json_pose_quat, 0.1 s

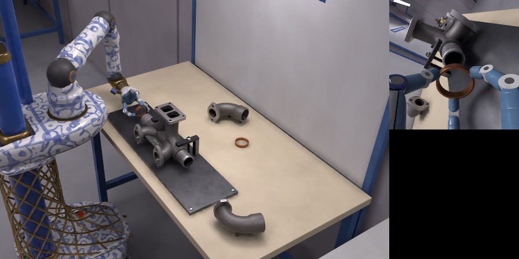R 383 1 68, 3 -98 -18, -5 18 -98, 52, tips 0 -32 145, 31 17 146, -31 17 146. Base. Camera -385 -1618 1231, 45 68 -58, 84 -54 2
{"arm": {"position": [0.383, 0.001, 0.068], "rotation": [0.004, 0.026, -0.767, 0.641], "gripper": 0.052, "thumb": [0.000, -0.032, 0.145], "index": [0.031, 0.017, 0.146], "middle": [-0.031, 0.017, 0.146]}, "base": [0.000, 0.000, 0.000]}

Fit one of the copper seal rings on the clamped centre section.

{"arm": {"position": [0.375, -0.023, 0.068], "rotation": [0.005, 0.006, -0.734, 0.679], "gripper": 0.038, "thumb": [0.000, -0.012, 0.137], "index": [0.001, 0.001, 0.132], "middle": [-0.001, 0.002, 0.132]}}
